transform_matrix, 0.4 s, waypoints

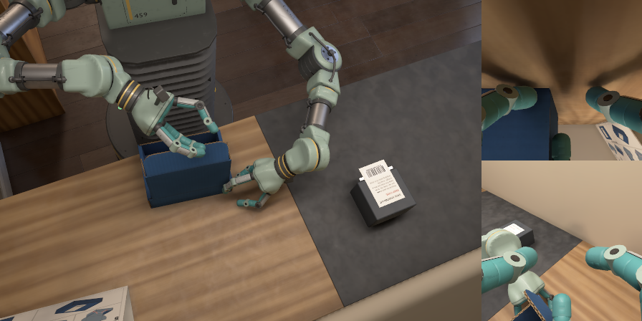R 587 14 1176, 63 71 -30, 54 -69 -48, 48, tips 0 -32 147, 28 16 147, -28 16 147. L 605 94 868, -2 -74 -67, 88 31 -37, 49, tips 0 32 147, 28 -16 146, -27 -16 147. Base. Camera 980 -70 2024, -36 16 -92, 26 96 6
right matrix: 0.551 0.544 0.633 0.587 -0.139 -0.688 0.713 0.014 0.823 -0.480 -0.303 1.176; gripper: 0.048; thumb: 0.000 -0.032 0.147; index: 0.028 0.016 0.147; middle: -0.028 0.016 0.147
left matrix: -0.480 0.877 -0.022 0.605 0.595 0.307 -0.743 0.094 -0.645 -0.370 -0.669 0.868; gripper: 0.049; thumb: 0.000 0.032 0.147; index: 0.028 -0.016 0.146; middle: -0.027 -0.016 0.147
base: 0.000 0.000 0.000

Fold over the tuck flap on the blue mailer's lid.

right matrix: 0.537 0.574 0.618 0.590 -0.138 -0.662 0.736 0.017 0.832 -0.481 -0.276 1.177; index: 0.027 0.016 0.147; middle: -0.028 0.016 0.146
left matrix: -0.480 0.877 -0.022 0.605 0.595 0.307 -0.743 0.094 -0.645 -0.370 -0.669 0.869; gripper: 0.050; thumb: 0.000 0.033 0.147; index: 0.028 -0.017 0.146; middle: -0.028 -0.016 0.147
